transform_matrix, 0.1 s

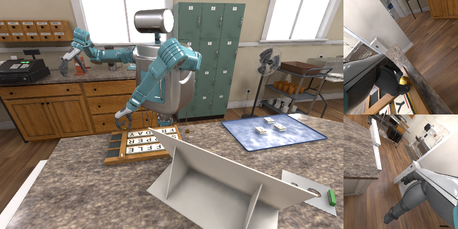R 421 -343 314, 0 0 -100, 100 0 0, 96, tips 15 -12 123, 21 106 124, 4 106 125. L 410 30 55, 0 0 -100, -71 71 0, 18, tips 16 -23 124, 15 -70 125, 6 -43 74. Base. Camera 864 675 542, -72 -51 -48, -57 82 -1
right matrix: -0.001 1.000 0.003 0.421 1.000 0.001 0.001 -0.343 0.001 0.003 -1.000 0.314; gripper: 0.096; thumb: 0.015 -0.012 0.123; index: 0.021 0.106 0.124; middle: 0.004 0.106 0.125
left matrix: -0.706 -0.708 0.001 0.410 -0.708 0.706 -0.004 0.030 0.002 -0.004 -1.000 0.055; gripper: 0.018; thumb: 0.016 -0.023 0.124; index: 0.015 -0.070 0.125; middle: 0.006 -0.043 0.074
base: 0.000 0.000 0.000

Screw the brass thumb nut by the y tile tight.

right matrix: -0.001 1.000 0.003 0.421 1.000 0.001 0.000 -0.342 0.000 0.003 -1.000 0.314
left matrix: -0.341 -0.940 -0.005 0.409 -0.940 0.341 0.001 0.032 0.000 0.005 -1.000 0.055; gripper: 0.015; thumb: 0.016 -0.026 0.124
